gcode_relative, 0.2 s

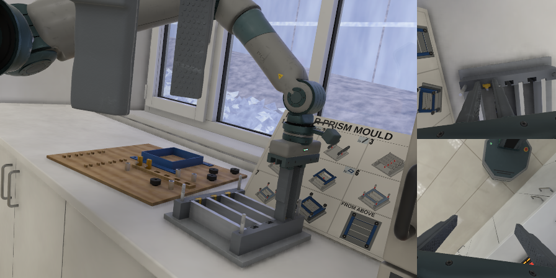R 496 -164 347, 0 0 -100, 0 100 0, 128. L 612 421 66, 1 1 -100, -57 -82 -1, 24. Base. Camera 575 -384 361, -19 96 -19, 97 21 13

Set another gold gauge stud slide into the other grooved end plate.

T2 G91 G1 X-2.0 Y1.5 Z7.1 A0.0 B0.0 C0.0 S32.1
